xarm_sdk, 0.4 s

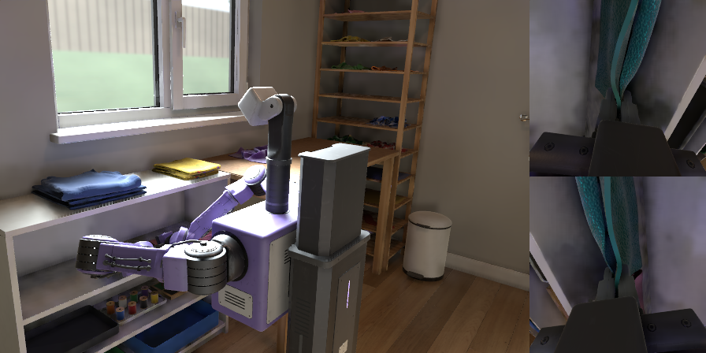R 690 -102 528, 87 -2 -48, 48 -1 88, 8. L 693 81 529, 87 -2 -48, -48 1 -87, 9. Base. Camera -558 876 1243, 58 -78 -25, -80 -60 3
right.set_servo_cartesian([690.1, -102.0, 527.6, 118.9, 0.0, 88.8])
right.set_gripper_position(73)
left.set_servo_cartesian([693.3, 81.1, 528.9, -119.0, 0.2, -91.2])
left.set_gripper_position(78)
base.move(0.0, 0.0, 0.0)

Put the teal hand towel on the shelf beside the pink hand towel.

right.set_servo_cartesian([687.0, -102.1, 527.3, 119.8, 0.1, 88.9])
right.set_gripper_position(50)
left.set_servo_cartesian([690.4, 81.2, 528.6, -119.6, 0.0, -91.2])
left.set_gripper_position(64)
